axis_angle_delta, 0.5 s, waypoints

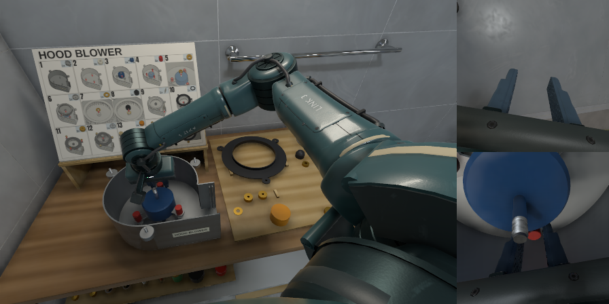R 534 -155 853, 30 -16 -94, 48 88 1, 26. L -144 375 396, -42 -10 -90, -75 59 29, 41. Base. Head -40 40. Camera 95 -54 1313, 59 -49 -64, -64 -77 0

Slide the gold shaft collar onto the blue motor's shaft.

right position: -0.5 -1.2 6.1; rotation: -0.31 0.09 -0.95 0.7
left position: 0.0 0.0 0.0
base: 0.0 0.0 0.0
